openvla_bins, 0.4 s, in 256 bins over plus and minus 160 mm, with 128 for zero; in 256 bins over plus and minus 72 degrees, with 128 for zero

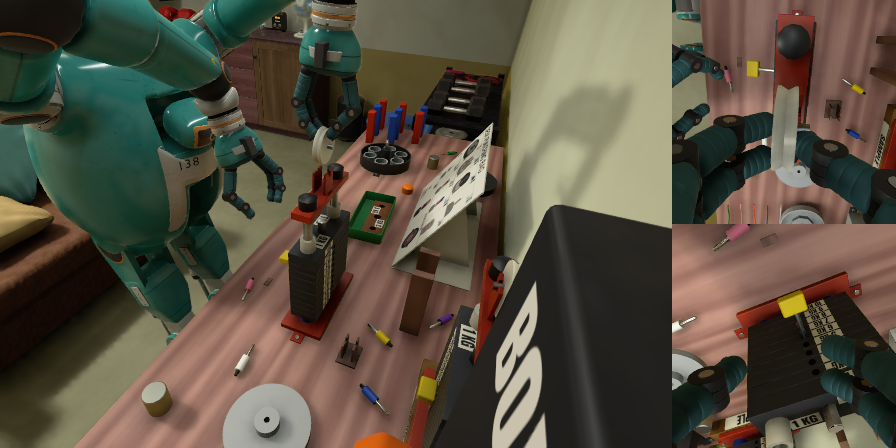R -144 -41 696, 27 84 48, 63 -53 57, 45, tips 0 -32 145, 12 30 146, -12 31 146. L -18 -152 575, -10 78 61, 92 30 -24, 9, tips 0 13 145, 12 -12 146, -12 -13 146. Base. Camera 623, 4 -80 -60

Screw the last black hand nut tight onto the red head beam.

136 173 169 108 91 100 91 128 128 128 128 128 128 128 128 128 127 134 129 128 127 128 0 128 128 128 128 128 128 128 128 128 128 128 128
